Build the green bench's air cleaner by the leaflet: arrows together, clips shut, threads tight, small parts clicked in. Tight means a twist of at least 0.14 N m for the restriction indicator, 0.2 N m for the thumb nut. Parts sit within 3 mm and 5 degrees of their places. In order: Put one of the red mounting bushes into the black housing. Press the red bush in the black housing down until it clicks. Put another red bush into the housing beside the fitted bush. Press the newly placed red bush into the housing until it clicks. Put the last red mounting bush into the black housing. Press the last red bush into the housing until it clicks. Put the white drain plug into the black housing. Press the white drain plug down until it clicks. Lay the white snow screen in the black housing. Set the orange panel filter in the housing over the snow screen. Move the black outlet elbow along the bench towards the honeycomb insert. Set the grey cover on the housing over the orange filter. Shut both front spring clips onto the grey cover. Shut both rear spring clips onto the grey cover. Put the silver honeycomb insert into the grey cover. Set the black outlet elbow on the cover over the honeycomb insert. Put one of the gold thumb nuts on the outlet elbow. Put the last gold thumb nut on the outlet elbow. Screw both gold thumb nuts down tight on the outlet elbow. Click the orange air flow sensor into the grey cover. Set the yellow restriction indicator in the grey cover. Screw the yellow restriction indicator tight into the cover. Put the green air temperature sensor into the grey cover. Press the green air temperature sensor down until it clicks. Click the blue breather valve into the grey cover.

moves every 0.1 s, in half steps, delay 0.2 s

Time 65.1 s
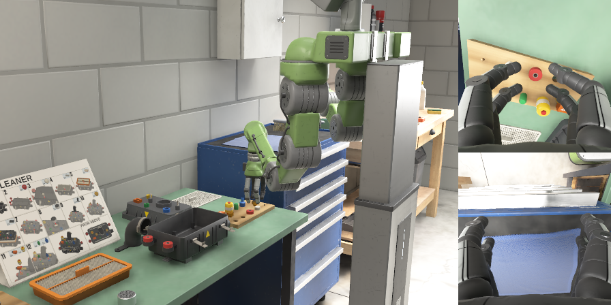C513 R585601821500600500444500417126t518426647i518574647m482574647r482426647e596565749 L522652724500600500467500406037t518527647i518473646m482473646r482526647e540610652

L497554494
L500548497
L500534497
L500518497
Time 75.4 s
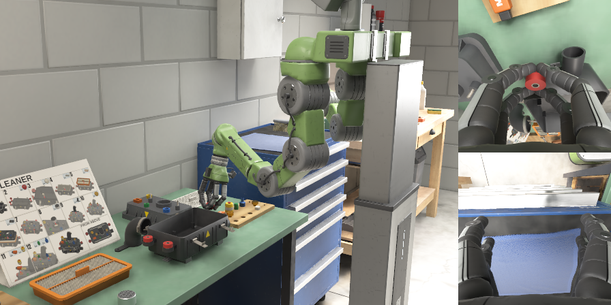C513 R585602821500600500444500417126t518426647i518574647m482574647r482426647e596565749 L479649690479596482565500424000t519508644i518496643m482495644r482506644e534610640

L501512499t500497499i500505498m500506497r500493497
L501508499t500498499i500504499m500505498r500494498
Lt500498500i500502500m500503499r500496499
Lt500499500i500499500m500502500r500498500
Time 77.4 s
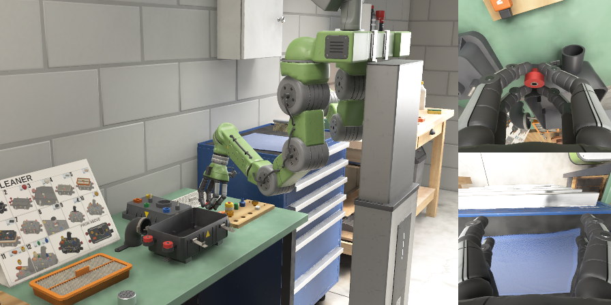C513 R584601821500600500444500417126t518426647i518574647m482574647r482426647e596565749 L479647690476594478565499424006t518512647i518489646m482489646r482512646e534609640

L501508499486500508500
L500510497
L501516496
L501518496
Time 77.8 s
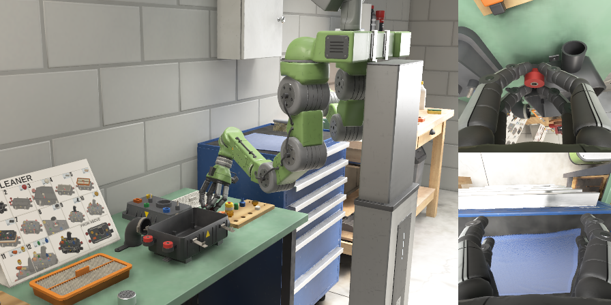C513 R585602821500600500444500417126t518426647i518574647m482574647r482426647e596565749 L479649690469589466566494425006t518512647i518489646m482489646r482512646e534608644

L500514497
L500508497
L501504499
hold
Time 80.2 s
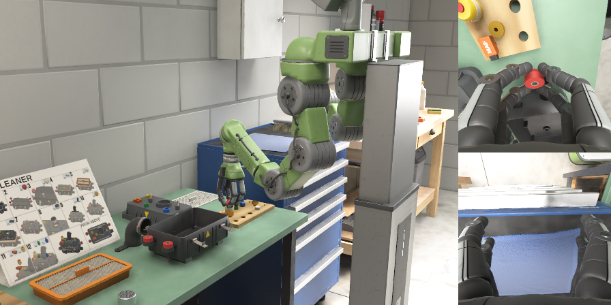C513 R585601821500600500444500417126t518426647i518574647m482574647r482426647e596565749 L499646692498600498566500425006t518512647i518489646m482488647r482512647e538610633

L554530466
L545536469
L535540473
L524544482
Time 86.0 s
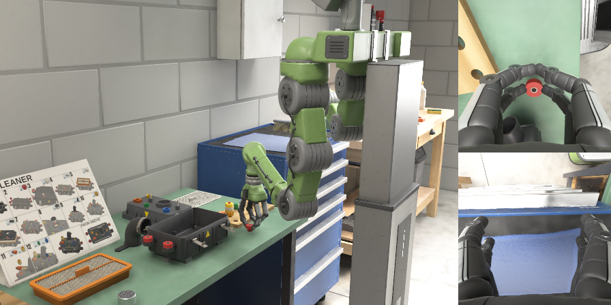C513 R584602821500600500444500417126t518426647i518574647m482574647r482426647e596565749 L518662687500600500566500425000t518506642i518495641m482481646r482518646e548622619

L401432508t500509503i500488504m500504499r500496499
L383442510t500507503i500490504m500504499
L378456508t500496498i500505498m500516494r500484494
L388470507501502501500t500485493i500521490m500527488r500473487
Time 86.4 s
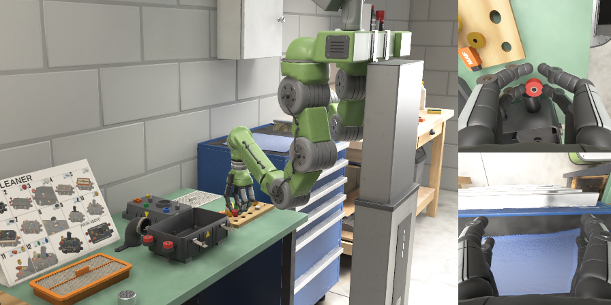C513 R585601821500600500444500417126t518426647i518574647m482574647r482426647e596565749 L503649689500600500566500425009t518513644i518488644m482480646r482519646e543616627

L415486506t500482491i500525487m500532484r500468484
L443496503t500488495i500517491
L473500499t500496498i500507497m500523490r500477490
L492500497t500503501i500497501m500513495r500487495
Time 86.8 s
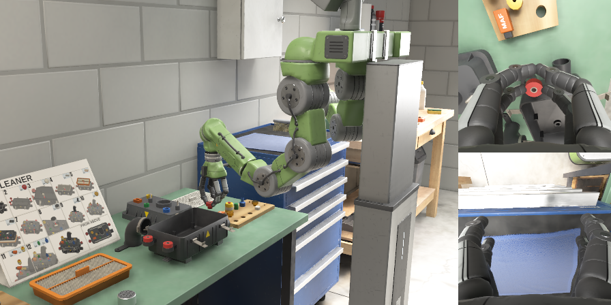C513 R584602821500600500444500417126t518426647i518574647m482574647r482426647e596565749 L482644691501600500566499424000t518506642i518496641m482481646r482518646e531609636

Lt500509503i500488504m500504499r500497499
L501498499
Lt500501501i500498501m500511497r500490497
Lt500489496i500515494m500523491r500477491
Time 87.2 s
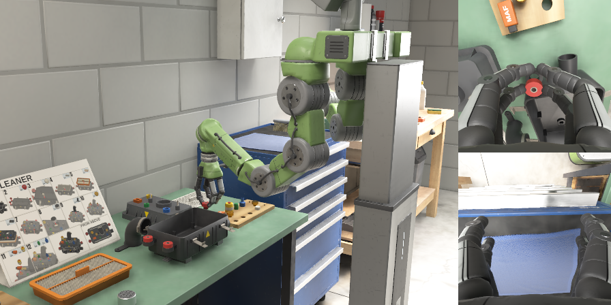C513 R585601821500600500444500417126t518426647i518574647m482574647r482426647e596565749 L480644691500600500565500424006t518512644i518489643m482480646r482519646e529609638

Lt500482491i500526486m500532484r500468484
Li500521489
L500500497t500493496i500511495m500527488r500473488
L500506497t500501500i500501500m500517494r500483494
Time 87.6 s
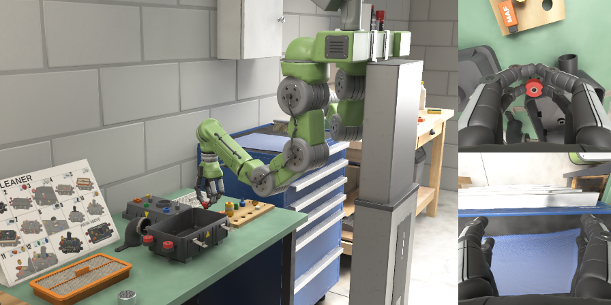C513 R584602821500600500444500417126t518426647i518574647m482574647r482426647e596565749 L480644691500600500565500424000t518506642i518496641m482481646r482518646e529609638

L500514497t500507503i500491504m500507498r500493498
L501516496t500509503i500488504m500504499r500496499
L501514496t500503501i500495502m500509497r500491497e500502500
L501514499t500491496i500512494m500521491r500478491e500500500
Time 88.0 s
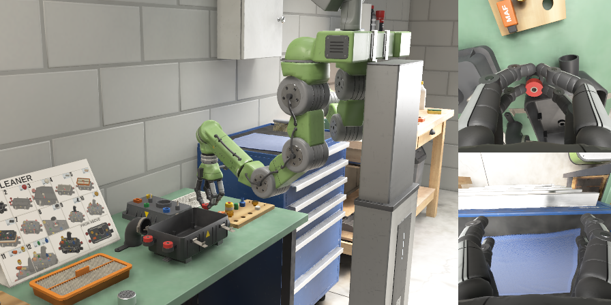C513 R585601821500600500444500417126t518426647i518574647m482574647r482426647e596565749 L480646691500600500565500424003t518510644i518492643m482480646r482519646e529610638

L501516499t500481491i500525487m500532484r500468484e500502500
L500514497500500500500t500485493e500504500
L500510497t500492496i500511494m500527488r500472487e500500500
Lt500499500i500502500m500518494r500482493e500498500
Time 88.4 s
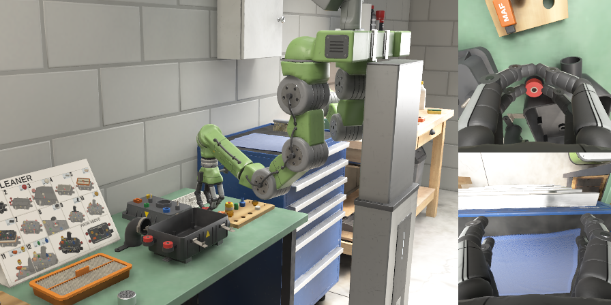C513 R585602821500600500444500417126t518426647i518574647m482574647r482426647e596565749 L480649691500600500565500424000t518506642i518496641m482481646r482518646e530611637

Lt500506502i500492503m500508498r500492497
Lt500509503i500488504m500503499r500496499
Lm500504499
Lt500496498i500505498m500515494r500484494
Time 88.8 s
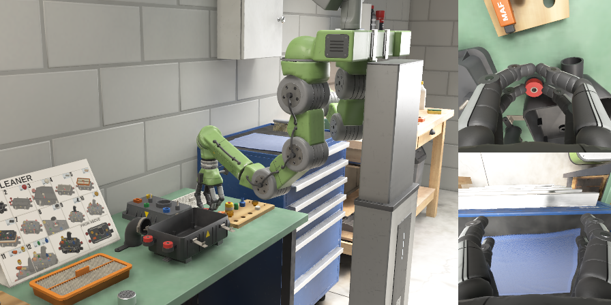C513 R585601821500600500444500417126t518426647i518574647m482574647r482426647e596565749 L480650691500600500565500424001t518510643i518492642m482481646r482519646e530611637

Lt500485493i500520490m500527488r500473487
Lt500482491i500525487m500531485r500468484
L500500497t500488494i500517491
Lt500494498i500509496m500525489r500474489
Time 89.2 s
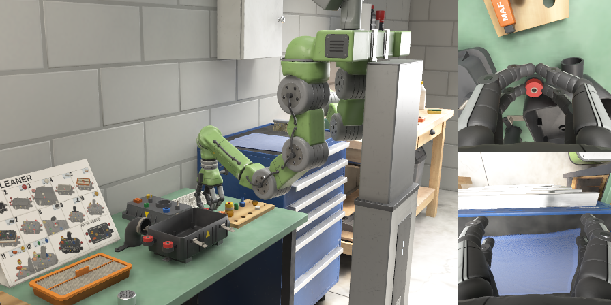C513 R584602821500600500444500417126t518426647i518574647m482574647r482426647e596565749 L480650691500600500565500424000t518506641i518495640m482481645r482518646e530611637

Lt500501501i500500501m500516495r500484495
Lt500508503i500490504m500506499r500494499
Lt500509503i500488504m500503499r500496499
Lt500509503i500488504m500502500r500498500
L500498497t500510502i500489503m500498500r500502500
Lt500511501i500489502m500494500r500506500
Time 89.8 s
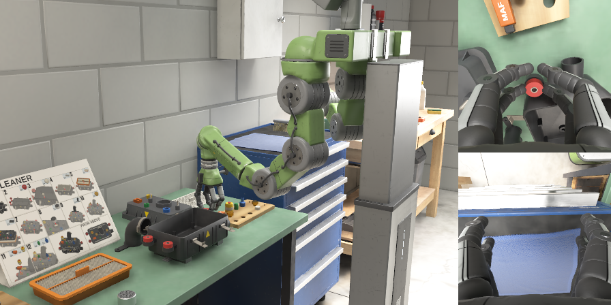C513 R585601821500600500444500417126t518426647i518574647m482574647r482426647e596565749 L480650691500600500565500424012t518514645i518486644m482480646r482519646e530611637

Lt500509501i500491501m500494500r500507500
hold
hold
L501480499r500501500
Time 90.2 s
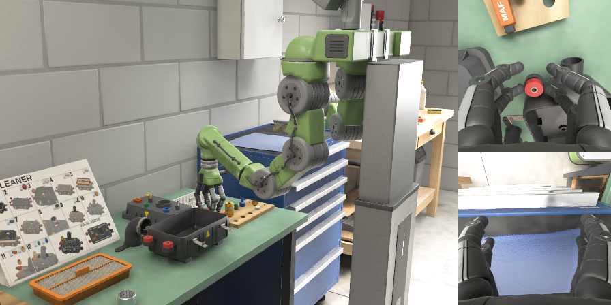C513 R584602821500600500444500417126t518426647i518574647m482574647r482426647e596565749 L480650691500600500565500424033t518525646i518476647m482476646r482524646e530611637

L499464501
L484468516
L470484530
L475502525
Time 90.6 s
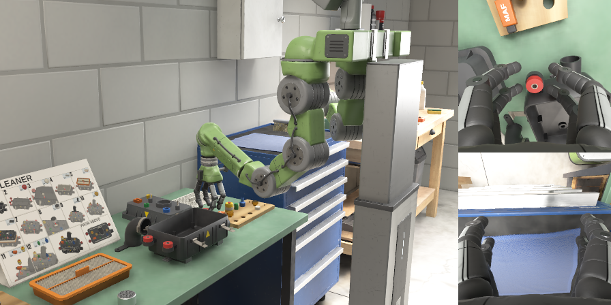C513 R585601821500600500444500417126t518426647i518574647m482574647r482426647e596565749 L479647691500600500565500424037t518527647i518473647m482474646r482527647e529609637

L490514510
L501526496501500501500i500501500
L507532490
L508540489
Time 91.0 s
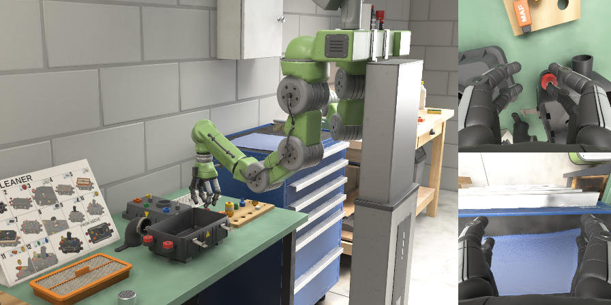C513 R584602821500600500444500417126t518426647i518574647m482574647r482426647e596565749 L475647696501600499565499424037t518527647i518473647m482474646r482527647e525607642

L508546489
L503544492r500503505
Lr500506508
Lr500508510
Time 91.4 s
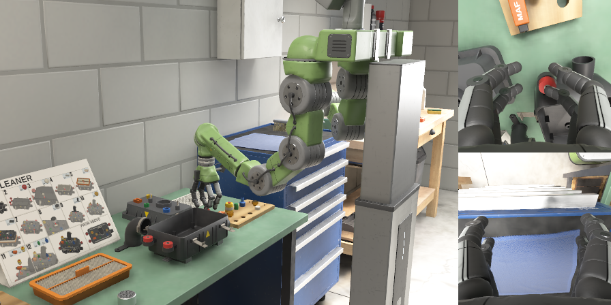C513 R586601820500600500444500417126t518426647i518574647m482574647r482426647e596565749 L476649694498600499566501425037t518527647i518474647m482474646r482522640e526609641

Lr500509511
L501534496t500497500i500503500m500502500r500508509
L499516499t500496500m500503500r500503507
L499494504r500502506
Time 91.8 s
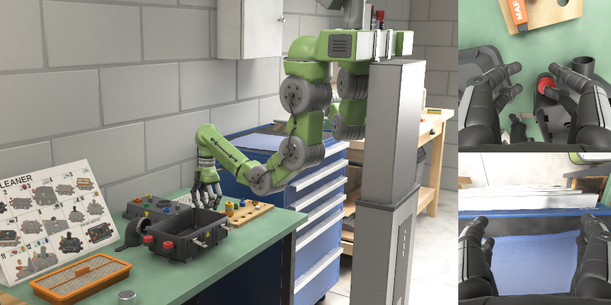C513 R585601821500600500444500417126t518426647i518574647m482574647r482426647e596565749 L476649694498600498566500425037t518527647i518474647m482474646r482523640e526609641

L508470520506510497500
L527452535506522497500r500499502
L561456552504540499500
L591480562503556500500
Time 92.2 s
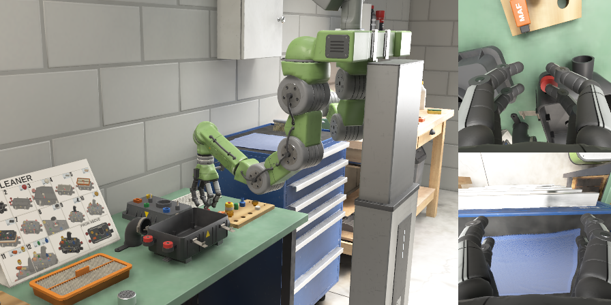C513 R584602821500600500444500417126t518426647i518574647m482574647r482426647e596565750 L476647697500600498564499423030t518523647i518477647m482476646r482525646e526608643

L599504562501566501500
L592512561501570499500
L583518558501572499500
L582520557501572499500
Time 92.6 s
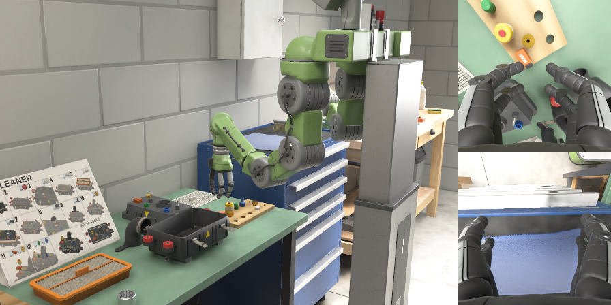C513 R585601821500600500444500417126t518426647i518574647m482574647r482426647e596565749 L492642709499600499532500405030t518523647i518477647m482477646r482523646e530605647

L585522557501572499500
L591522557501570499500
L589522555501560499500
L581522550501548499500
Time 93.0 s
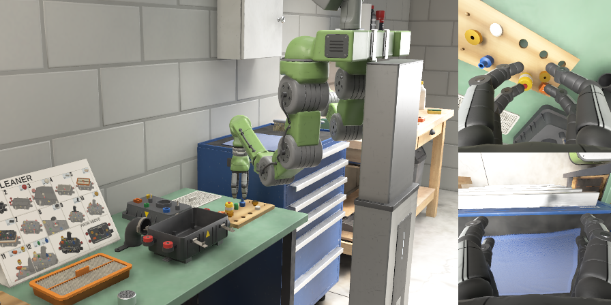C513 R584601821500600500444500417126t518426647i518574647m482574647r482426647e596565749 L509647722500600499480499402030t518523647i518477647m482477646r482523646e536605652

L559518537501532499500
L538510524503518500500
L518504510503508500500
hold
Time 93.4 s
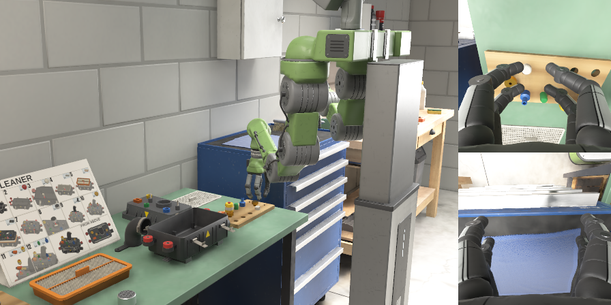C513 R585601821500600500444500417126t518426647i518574647m482574647r482426647e596565749 L526651733500600499447499415030t518523647i518477647m482477646r482523646e541604659

Le500474500
hold
L500502497
L500520497
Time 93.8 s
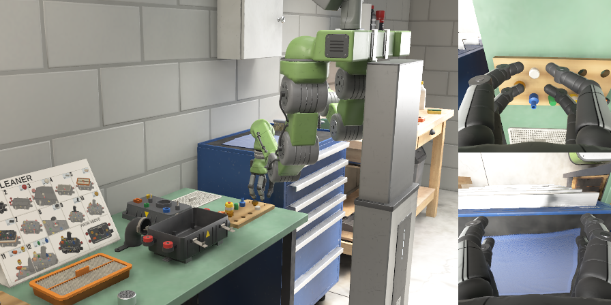C513 R584601821500600500444500417126t518426647i518574647m482574647r482426647e596565749 L528652734500600500444500417030t518523647i518477647m482477646r482523646e541605659

L501540496
L501550496
L500546497
L500532497
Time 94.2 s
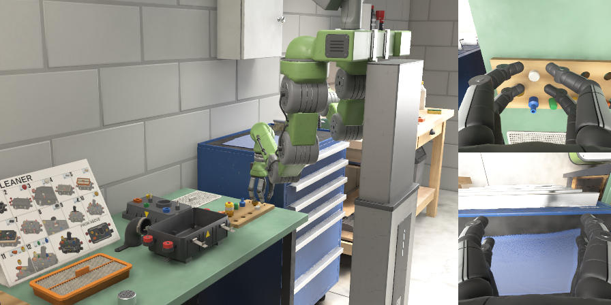C513 R585602821500600500444500417126t518426647i518574647m482574647r482426647e596565749 L528656734500600500444500417030t518523647i518477647m482477646r482523646e542606659

L500520497
hold
hold
hold
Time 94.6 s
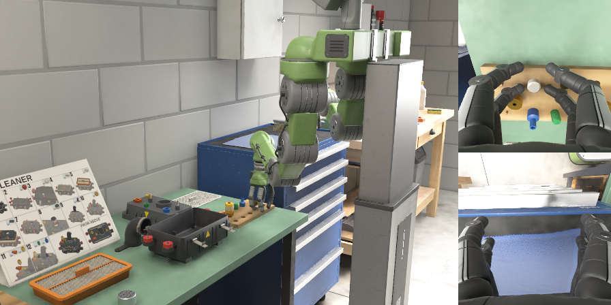C513 R584601821500600500444500417126t518426647i518574647m482574647r482426647e596565749 L528664734500600500444500417030t518523647i518477647m482477646r482523646e542608658

L500500497t500497500i500503500m500502500r500498500
L500502497t500492500i500508500m500508500r500492500
Lt500489500i500512500m500511500r500489500
Lt500495500i500505500m500510500r500489500
Lt500495500i500506500m500499500r500499500
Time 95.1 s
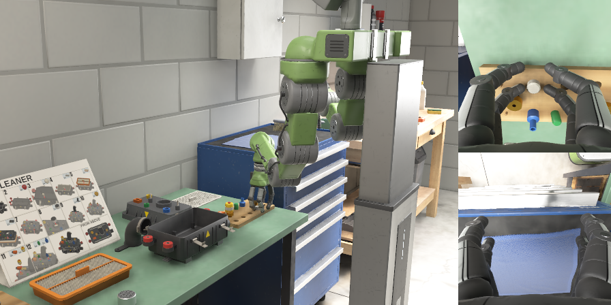C513 R585601821500600500444500417126t518426647i518574647m482574647r482426647e596565749 L528664734500600500444500417024t518520647i518479647m482479646r482522646e542608658

L501500496t500498499i500504498m500505498r500495498
L501484496t500491496i500514494m500516494r500485494
L496462496500498500500t500485492i500523488m500527488r500474488
L476444490500492500500t500482490i500525485m500532483r500469483
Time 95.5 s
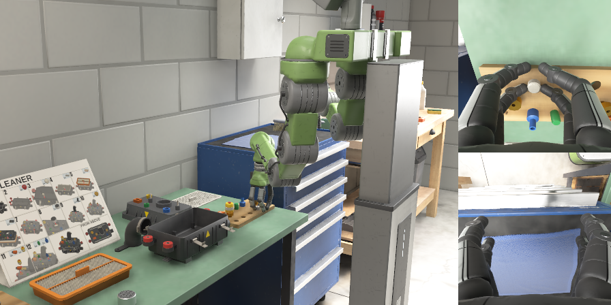C513 R585602821500600500444500417126t518426647i518574647m482574647r482426647e596565749 L528664734500600500444500417006t518511646i518489646m482482647r482517647e542608658

L453436479500482500500t500488493i500517490m500528486r500472486
L429434455500472500500t500495497i500507496m500518492r500482492
L415440432499464499500t500503501i500497501m500508497r500492497
L408450417499456499500t500506502i500492503m500504499r500496499
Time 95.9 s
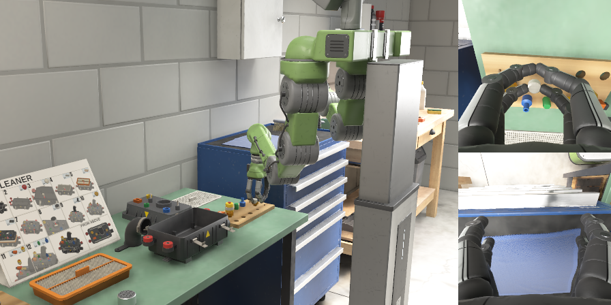C513 R585601821500600500444500417126t518426647i518574647m482574647r482426647e596565749 L523654732500600501449500414000t518506643i518496642m482484646r482515646e540606658

L410460407499450501500
L411470400499446501500t500499500i500501500m500510497r500490497
L412476395497444500500t500489495i500515492m500522490r500478490
L414482394497442500500t500481490i500526485m500532483r500468483
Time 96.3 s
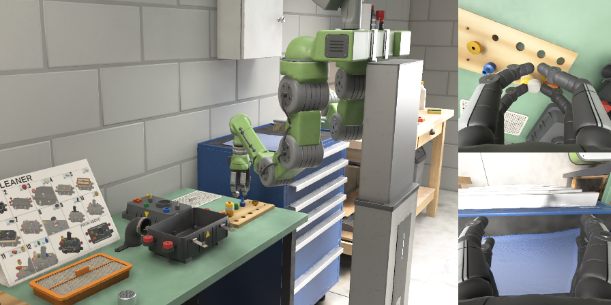C513 R584601821500600500444500417126t518426647i518574647m482574647r482426647e596565749 L505643717500600501477501403005t518512645i518490645m482483647r482517647e535605649

L415486393497440500500i500521488m500532483
L418490390499440501500t500492496i500511494m500523489r500477489
L419492385499440501500t500500499i500501500m500514495r500487495
L422496385497442500500t500506502i500492503m500504499r500496499
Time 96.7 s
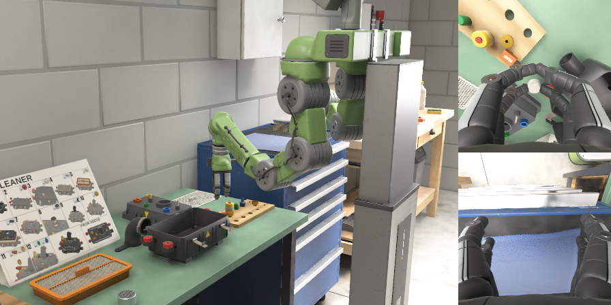C513 R585601821500600500444500417126t518426647i518574647m482574647r482426647e596565749 L487639695500600501518501402000t518506643i518496642m482484646r482515646e532605638

L424502384497444500500t500506502i500492503r500496499
L428506383499446501500
L432510378499450501500t500494497i500508496m500516493r500484493
L441518376497456500500t500484493i500521489m500527487r500473487
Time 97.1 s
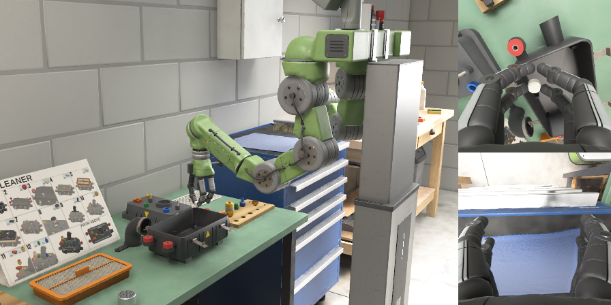C513 R585601821500600500444500417126t518426647i518574647m482574647r482426647e596565749 L471638672500600501556500417004t518511645i518491644m482483647r482517647e530604630

L452528381497464500500t500482491i500525486m500532483r500468483
L475546409499476501500t500489495i500515492m500528487r500473487
L494562443499486501500t500497498i500506497m500518492r500482492
L503562472t500504501i500496502m500508497r500492497
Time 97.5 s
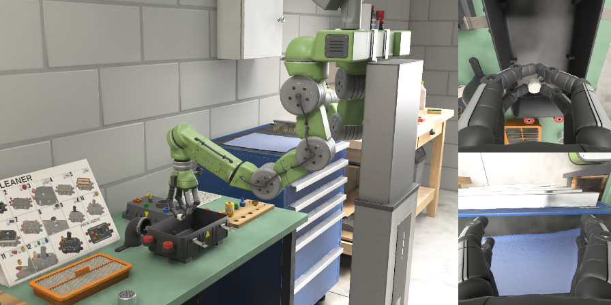C513 R584601821500600500444500417126t518426647i518574647m482574647r482426647e596565749 L459642648501600501579500439000t518506643i518496641m482484646r482515646e527607624

L501548490t500507502i500491504m500504499r500496499
L500526497r500496499
Lt500499500i500499500m500510497r500491497
Lt500488495i500516492m500522490r500478490
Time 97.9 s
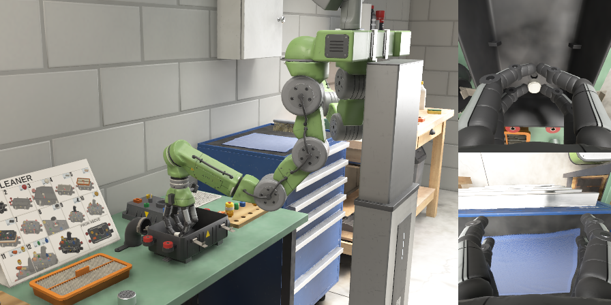C513 R584601821500600500444500417126t518426647i518574647m482574647r482426647e596565749 L458654641500600500583500444001t518510644i518493643m482483646r482516646e529614621

Lt500481491i500527485m500532483r500468483
L501500499i500522487
L501500499t500494497i500510495m500522490r500478490
Lt500501501i500500501m500512496r500488496
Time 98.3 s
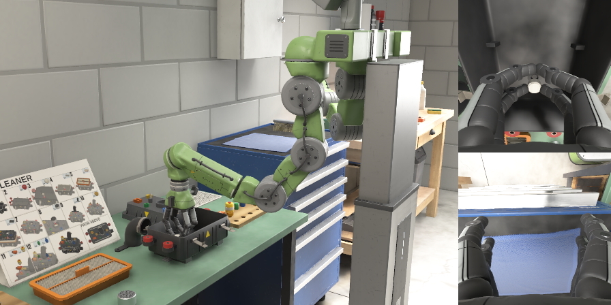C513 R584601821500600500444500417126t518426647i518574647m482574647r482426647e596565749 L458655641500600500583500444000t518507642i518496642m482485646r482515646e529615621

Lt500507503i500491504m500504499r500497499
Lt500506502
Lt500504501i500494502
Lt500492496i500510495m500517493r500483493
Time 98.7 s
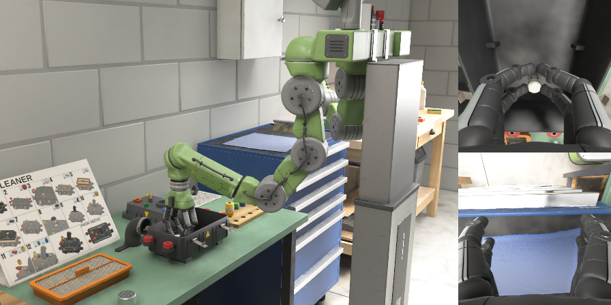C513 R584601821500600500444500417126t518426647i518574647m482574647r482426647e596565749 L458655641500600500583500444003t518511645i518492644m482484646r482517646e529615621

Lt500483492i500523487m500528486r500471486
Lt500482491i500525485m500531483r500468483
Lt500489495i500515492m500527487r500473487
Lt500497499i500506498m500518493r500482493
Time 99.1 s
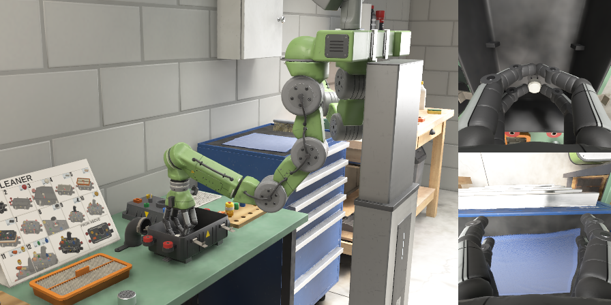C513 R584601821500600500444500417126t518426647i518574647m482574647r482426647e596565749 L458655641500600500583500444000t518507642i518496641m482485646r482515646e529615621

Lt500504501i500496502m500508497r500492497
Lt500507502i500492503m500504499r500496499
Lr500496499
Lt500499500i500500501m500510497r500491497
Lt500489495i500515493m500522490r500479490
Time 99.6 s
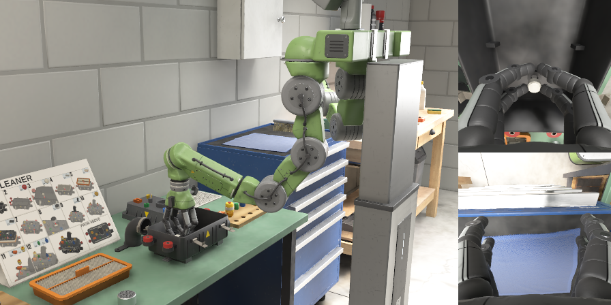C513 R584601821500600500444500417126t518426647i518574647m482574647r482426647e596565749 L458655641500600500583500444004t518511644i518491644m482483646r482516646e529615621

Lt500481491i500526485m500532483r500468483
Li500521487
Lt500493497i500511495m500523490r500477490
Lt500501500i500501500m500513495r500487495
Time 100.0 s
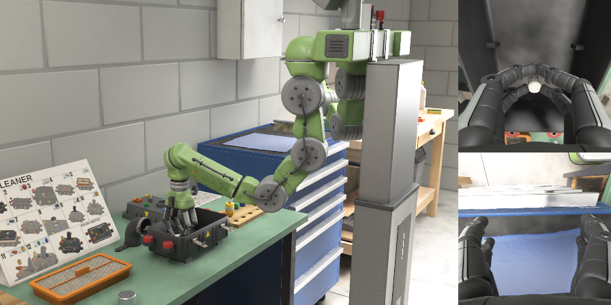C513 R584601821500600500444500417126t518426647i518574647m482574647r482426647e596565749 L458655641500600500583500444000t518506642i518496642m482485646r482515646e529615621

Lt500507503i500492503m500504499r500497499
Li500492503m500504499
Li500494502
Lt500493497i500509496m500516494r500484494
Lt500484492i500522488m500527486r500473487
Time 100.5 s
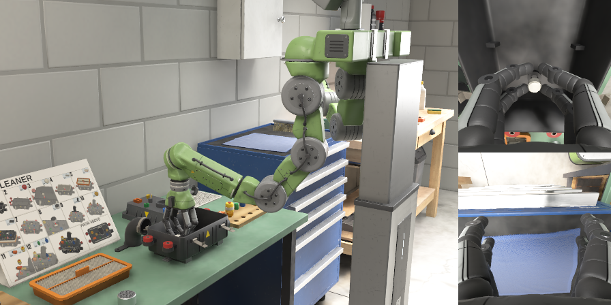C513 R584601821500600500444500417126t518426647i518574647m482574647r482426647e596565749 L458655641500600500583500444007t518512645i518489645m482484647r482517646e529615621

Lt500482491i500525486m500531483r500468484
Lt500489494i500515491m500527486r500473486
Lt500496499i500505498m500518493r500482493
Lt500504501i500496502m500508497r500492497
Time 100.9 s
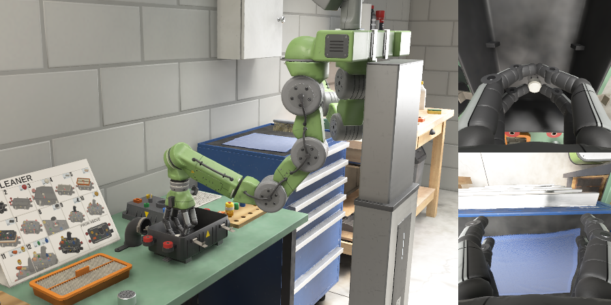C513 R584601821500600500444500417126t518426647i518574647m482574647r482426647e596565749 L458655641500600500583500444000t518507643i518496641m482485646r482515646e529615621

Lt500507502i500491504m500503499r500496499
Lr500496499
Lt500499500i500500499m500509497r500491497
Lt500488495i500516492m500522490r500479490
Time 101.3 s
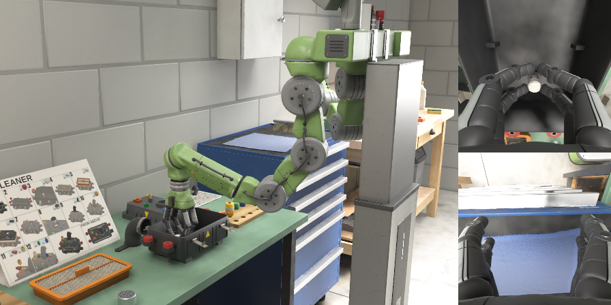C513 R584601821500600500444500417126t518426647i518574647m482574647r482426647e596565749 L458655641500600500583500444005t518512644i518491644m482484646r482516646e529615621

Lt500481491i500526485m500532483r500469483
Li500521488
Lt500493497i500510495m500523490r500478490
Lt500500499i500501500m500513495r500487496
